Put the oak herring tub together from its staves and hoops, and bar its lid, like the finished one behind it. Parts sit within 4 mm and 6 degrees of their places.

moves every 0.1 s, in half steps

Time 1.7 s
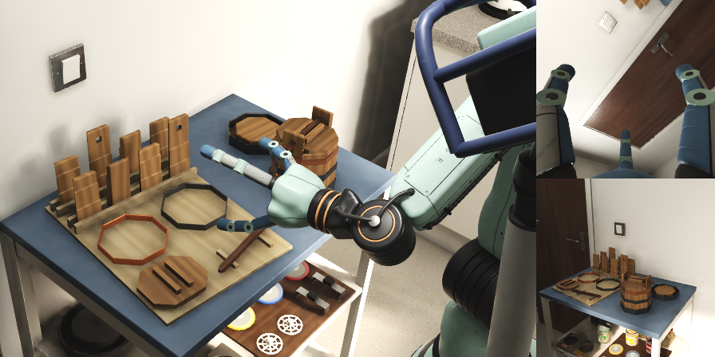C538 R502666463420513558443515419142t500418647i571541647m429541647e612612469

hold
R500492500e500494500
R500476500e500478498
R498462500e499460496
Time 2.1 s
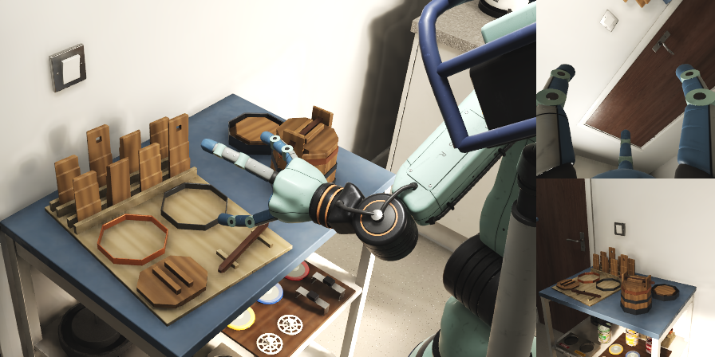C538 R502663463420513558443515419142t500418647i571541647m429541647e613610469

R496460501e497452495
R498470500500500500500e495458495
Re495476497
hold
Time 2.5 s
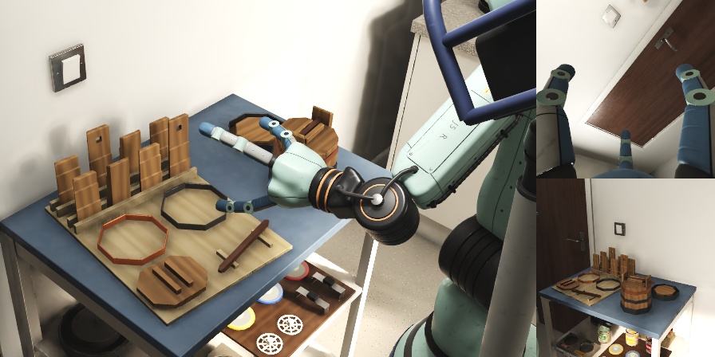C538 R501657464420513558443515419142t500418647i571541647m429541647e612602468

hold
hold
hold
R496502503496500499500t500501500i499500500m501500500
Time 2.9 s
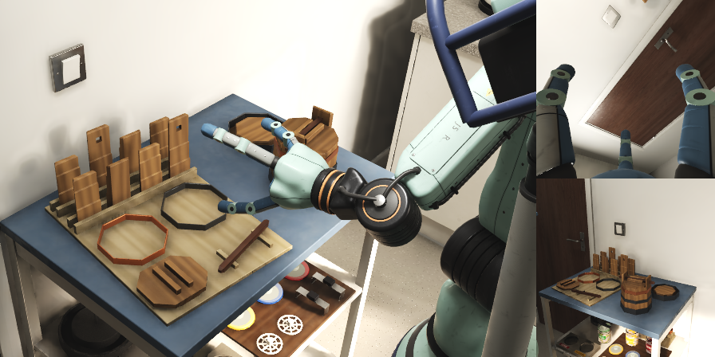C538 R502657463420513558443515419142t500418647i571541647m429541647e612602468

R489514506480502502500t500512500i490494500m510494500
R482528514460504506500
R475540519442506506500t500511499i491495499m509495499
R470548524432510506500t500507499i491495499m509495499
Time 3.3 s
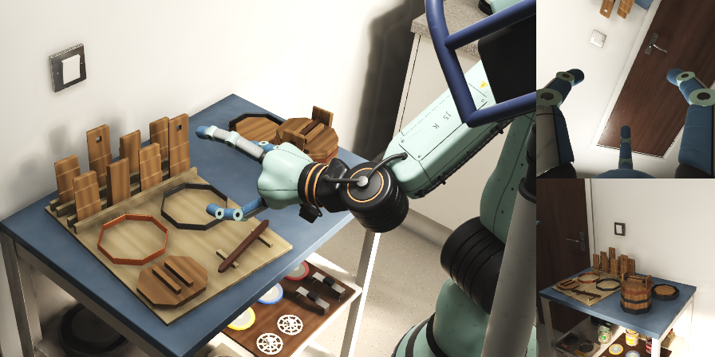C538 R497665467421529554440485421122t500431647i560535647m440535647e613602466

R468550525430514506500t500506500i490495500m510495500
R466552525429518504500t500505500i490494500m510494500
R466552525429522502500t500506500i489494500m511494500
R466552525429526500500t500507500i490494500m510494500
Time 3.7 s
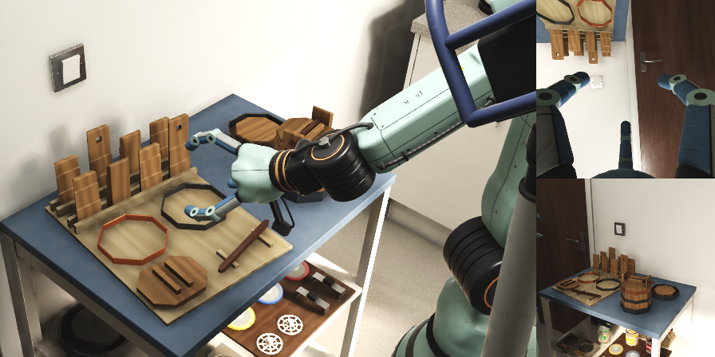C538 R490677472428554544431448451098t500438646i548528647m452528647e610601461

R468552525433528499500t500508500i490494500m510494500
R468552525436530496500t500508500i490494500m510494500
R466554525436534495500t500508500i490494500m510494500
R466554525437538492500t500509500i490494500m510494500
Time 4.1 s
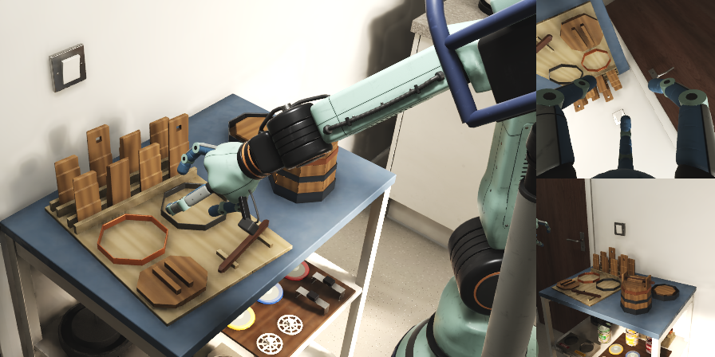C538 R483689477439574528422437499074t500448647i536521647m464521647e599601458

R467554527439540490500t500509500i490494500m510494500
R468552525443540489500t500512500i496497500m504497500
R473544518453536489500t500512500i496497500m504497500
R480532512464528491500t500512500i497499500m503499500
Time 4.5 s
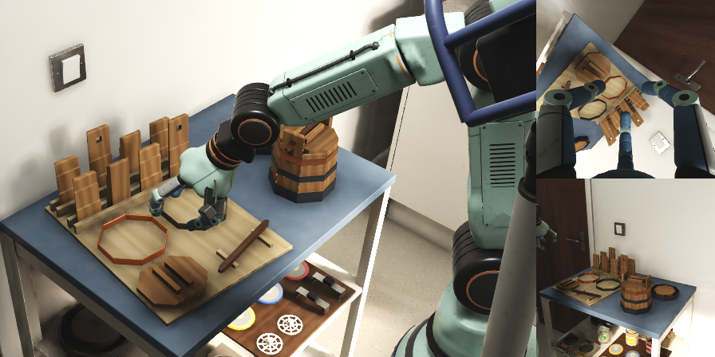C538 R477700481452587513424451543054t500462647i529517647m471517647e583603460

R491518506478516494500t500503499i493496498m507496498
Rt500513496i480489492m520489492
Rt500504499i495497499m505497499
Rt500513496i488493495m512493495
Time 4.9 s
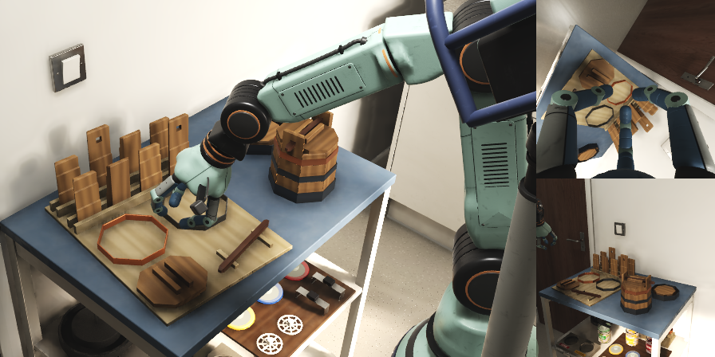C538 R476701481454588509425456549029t500472644i517510643m483510643e580604461

Rt500497502i511506504m489506504
B502497497
B505491492
B508485487
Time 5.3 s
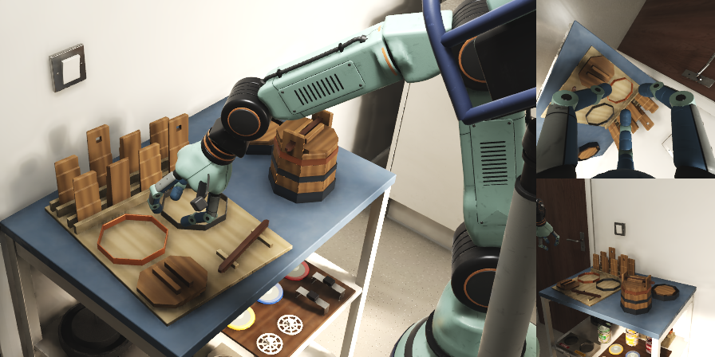C538 R477701485454588510426455550044t500469646i526515646m474515646e580604463

B510479483
B513473478
R500500502 B515470474
B516467472
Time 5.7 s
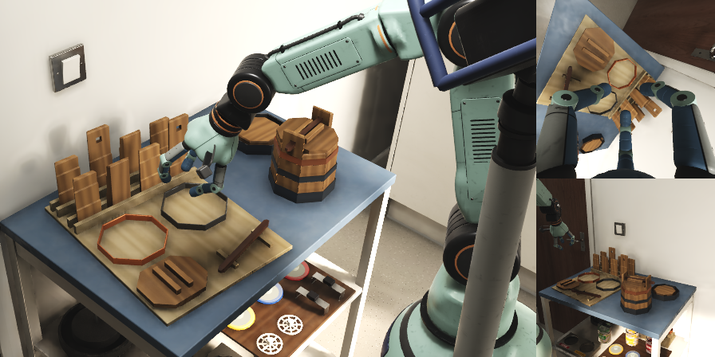C538 R479701508455588513429455555046t500469646i527515646m473515646e580604476

B517466471
B518464470
B517466471
B516468472
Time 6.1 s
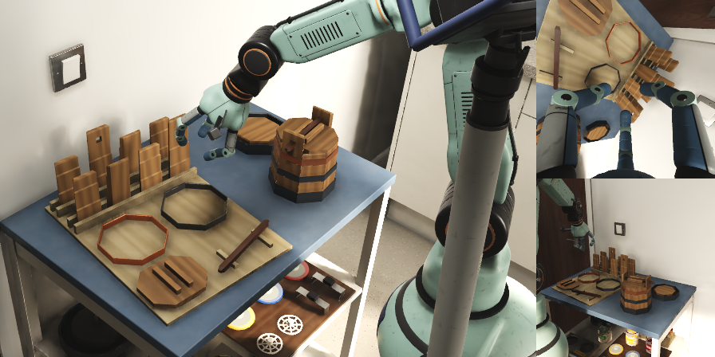C538 R483701533456588517434456561046t500469646i527515646m473515646e582604495

B515471474
B513474478
B510479483
B507485487
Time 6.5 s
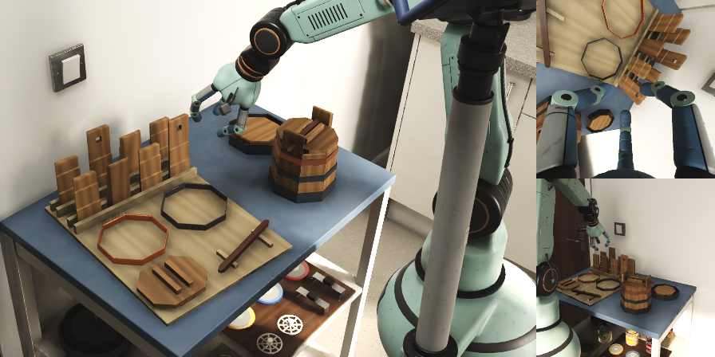C538 R489701555457588520439456565046t500469646i527515646m473515646e584604509

B505491492
hold
hold
hold
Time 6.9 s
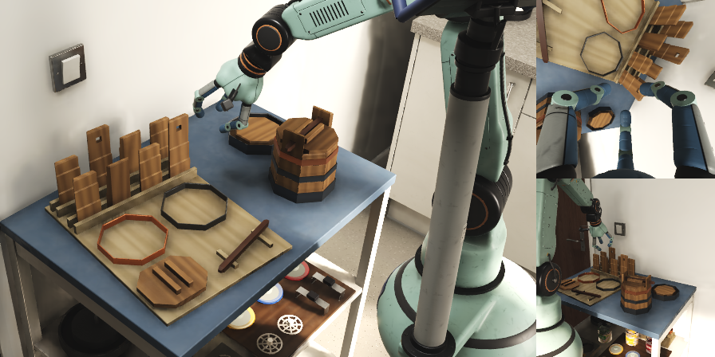C538 R489701557458588520439456566046t500469646i527515646m473515646e585604512

hold
hold
hold
hold
hold
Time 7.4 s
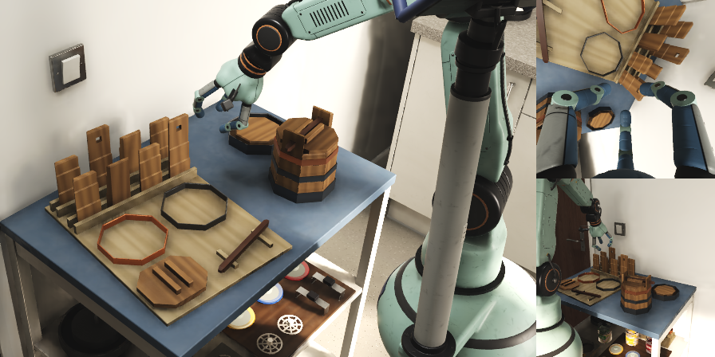C538 R490701557458588520439455566046t500469646i527515646m473515646e585604512

R472508514501500494500
R442516526502502487500
R418528537500502482500
R408538541502504477500
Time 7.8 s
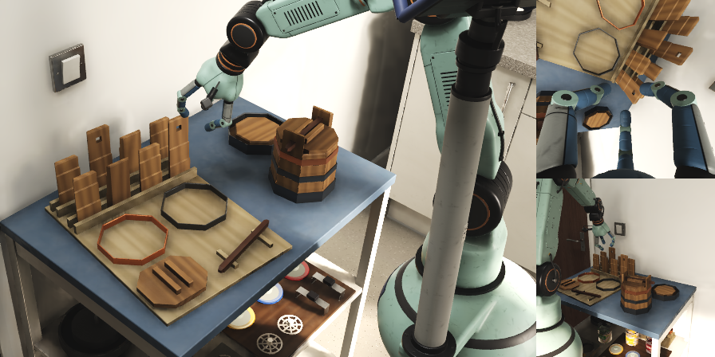C538 R482703561463591521437459566046t500469646i527515646m473515646e572609517

R410548540502504471500
R412556540503504465500
R414564538505504462500
R421568534505504464500
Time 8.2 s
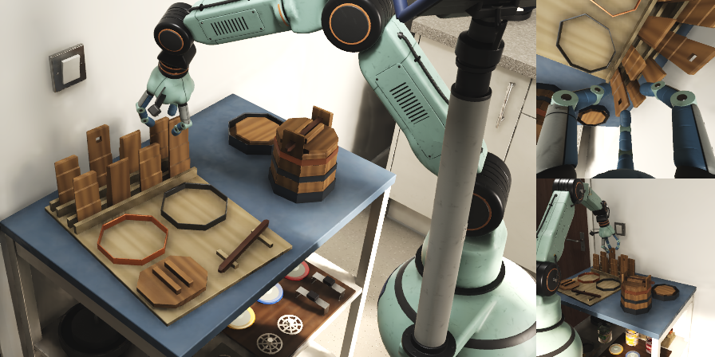C538 R463714569487597523430475567046t500469646i527515646m473515646e544630526

R446566525503504475500
R470556514502502487500
R489530504501500496500
R496510501502500500500
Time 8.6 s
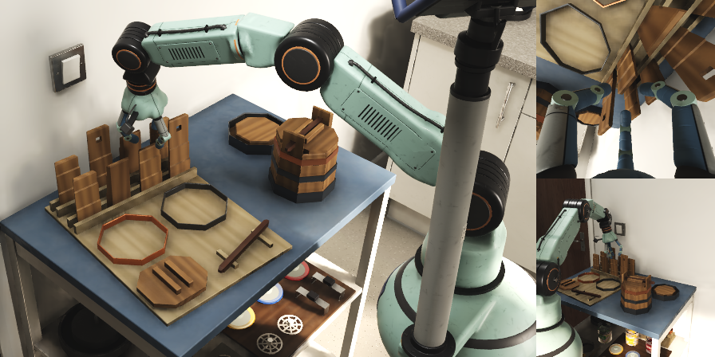C538 R453728574505597524428486568046t500469646i527515646m473515646e530649530

hold
hold
R494518499t500505500i495497500m505498500
R488538500t500511500i490494500m510495500
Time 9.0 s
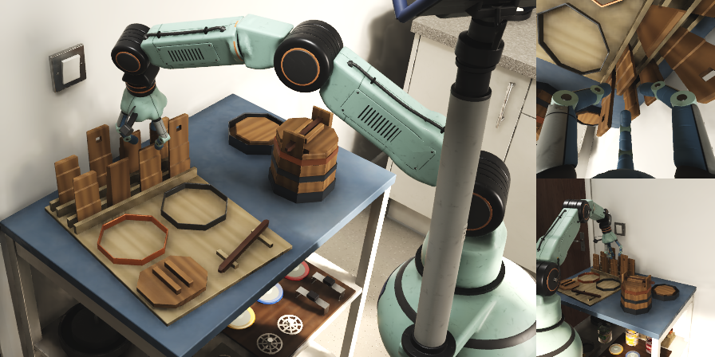C538 R453728574504597525429485568046t500469646i527515646m473515646e529650530

R490544502t500511500m510494500
R496540503t500511500i490494500m510494500
R500522502t500506500i495497500m505497500
R500508500t500505498i493496497m507496497
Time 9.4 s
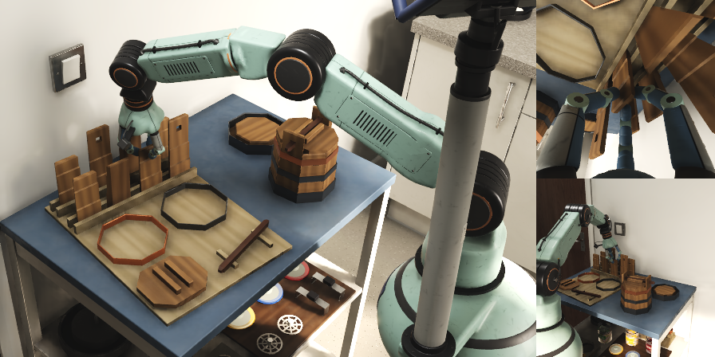C538 R451737574504597525429485568019t500483646i516509647m484509647e527654530

Rt500504500i496498500m504498500
Ri496498500
Rt500498501i502501501m502499501
Rt500504498i495496497m505496497
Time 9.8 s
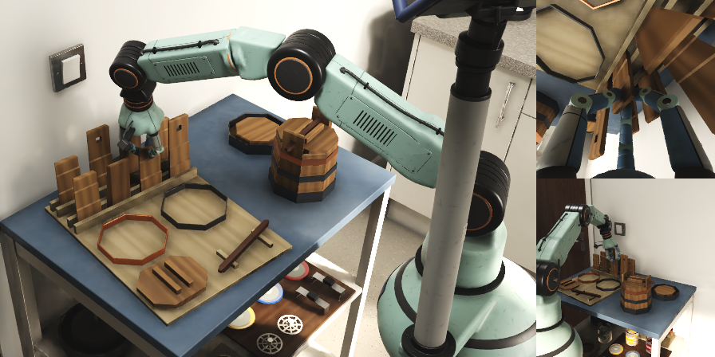C538 R451737574504597525429485568014t500485647i512508647m488508647e527654530

Rt500511494i486491491m514491491
Rt500518490i478487485m520487485
Rt500518490i483489487
Rt500519490i486489490m514488490
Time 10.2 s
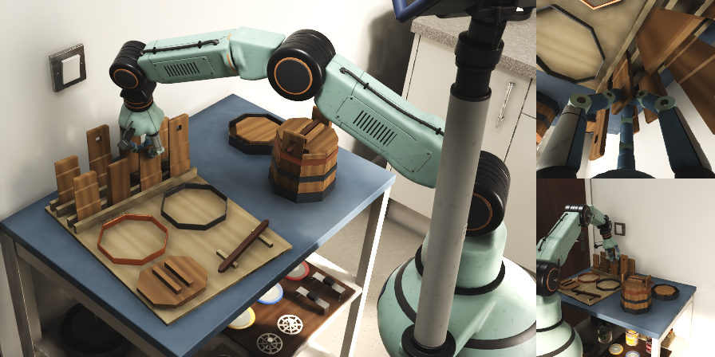C538 R451737574504597525429486568004t500486645i506506643m494506643e527654530

Ri487489490
Ri488488491m513488490
Rt500517491i484488488m515488488
hold
R500494500
R500472500
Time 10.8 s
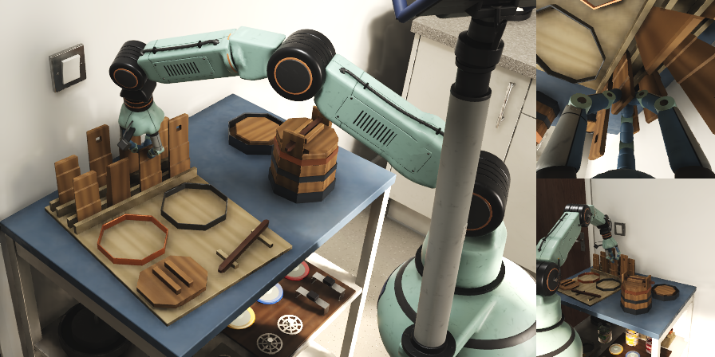C538 R451737574504597525429486568004t500486646i506506643m494506643e527654530

R500444500500498502500
R500418500503490505500
R502402500504482511500
R502394500505474513500t500518490
